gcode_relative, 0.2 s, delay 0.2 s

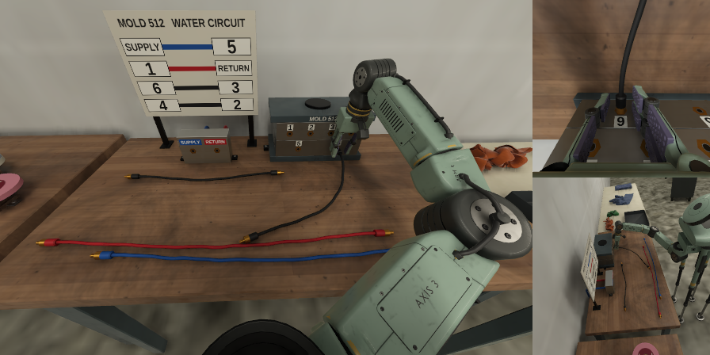R 793 -277 70, 23 0 -97, 0 100 0, 36. Base. Head -2 40. Camera 241 -3 417, 76 -3 -64, -4 -100 0

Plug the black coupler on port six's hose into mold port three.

G91 G1 X-24.8 Y18.4 Z14.7 A-0.1 B0.2 C6.5 S35.7
